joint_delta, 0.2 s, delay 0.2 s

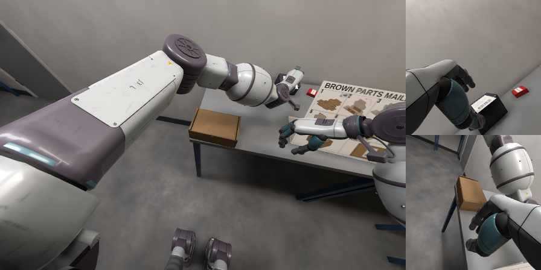R joints 35 50 -2 130 79 -86 -17, 511 -249 927, -7 5 -100, 52 86 1, 24, tips 21 36 153, 30 80 154, 6 80 154. L joints 110 -2 -117 65 -14 -46 123, 938 -308 904, 67 -30 -68, -62 28 -73, 73, tips 22 -12 153, 30 -105 155, 6 -104 154. Torso joints 440. Base. Camera 201 16 1381, 53 13 -84, 23 -97 0

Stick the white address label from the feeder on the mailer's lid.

R501500501501501500501501t500499499i500500500m500500500 L363446597302194526630485t500493500i500507500m500508500 B500500500
